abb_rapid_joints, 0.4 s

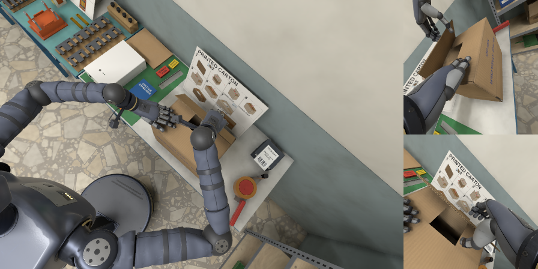R joints 74 59 -58 107 59 -81 43, 585 -294 1167, 6 0 -100, 100 -1 6, 62, tips 15 8 124, 21 85 125, 4 86 125, -12 86 121, -28 88 109. L joints 64 17 -64 97 67 -66 -1, 509 -84 1068, 4 -9 -100, -33 94 -10, 31, tips 56 -104 74, 27 -144 96, 3 -156 99, -17 -145 97, -39 -120 88. Torso joints 788. Base. Camera 284 -319 1969, 30 3 -95, 49 -86 13
T_ROB_R: MoveAbsJ [74.2,59.1,-57.6,106.6,59.5,-80.6,42.6], vmax, fine, tool0;
T_ROB_R: g_MoveTo 62.1;
T_ROB_R: Set_thumb [15.2,8.2,124.4];
T_ROB_R: Set_index [21.1,85.1,125.4];
T_ROB_R: Set_middle [4.2,85.6,125.0];
T_ROB_R: Set_ring [-12.4,85.8,121.4];
T_ROB_R: Set_little [-27.7,88.0,109.3];
T_ROB_L: MoveAbsJ [64.2,17.4,-63.9,96.9,66.5,-66.5,-0.9], vmax, fine, tool0;
T_ROB_L: g_MoveTo 30.8;
T_ROB_L: Set_thumb [55.6,-104.0,74.3];
T_ROB_L: Set_index [26.7,-144.0,96.2];
T_ROB_L: Set_middle [3.1,-155.6,99.4];
T_ROB_L: Set_ring [-17.4,-145.3,97.0];
T_ROB_L: Set_little [-39.4,-120.4,88.5];
Set_torso [788.4];
Set_base [0.0,0.0,0.0];

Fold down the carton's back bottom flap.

T_ROB_R: MoveAbsJ [70.7,59.9,-58.8,108.6,60.8,-81.4,44.2], vmax, fine, tool0;
T_ROB_R: g_MoveTo 62.0;
T_ROB_R: Set_thumb [15.4,8.0,123.9];
T_ROB_R: Set_index [21.0,84.6,125.4];
T_ROB_R: Set_middle [4.3,85.8,125.0];
T_ROB_R: Set_ring [-12.4,85.8,121.5];
T_ROB_R: Set_little [-27.9,87.5,108.8];
T_ROB_L: MoveAbsJ [64.9,16.5,-64.7,95.1,67.2,-68.2,-1.2], vmax, fine, tool0;
T_ROB_L: g_MoveTo 15.8;
T_ROB_L: Set_thumb [55.0,-104.1,74.6];
T_ROB_L: Set_index [27.2,-142.5,97.8];
T_ROB_L: Set_middle [5.1,-146.6,107.5];
T_ROB_L: Set_ring [-17.4,-144.7,97.6];
T_ROB_L: Set_little [-40.0,-122.6,85.4];
Set_base [0.1,0.0,0.0];
